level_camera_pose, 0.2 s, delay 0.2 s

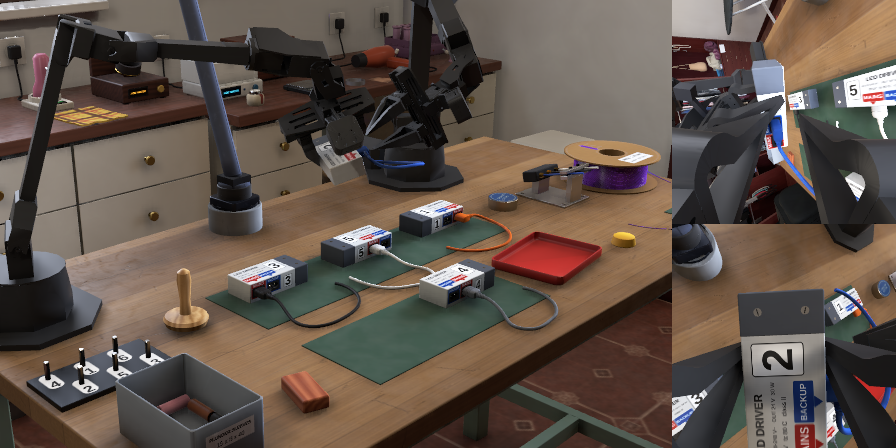R -2 422 1475, 14 86 49, 92 -29 26, 55. L 67 400 1499, -79 48 -38, 47 87 13, 27. Camera 606, 0 35 94, 100 0 0
R500605619514586549592471526055 L517600625421548462547587513027

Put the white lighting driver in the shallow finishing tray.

R507604607512589545598484507045 L519596622444574463581558493055
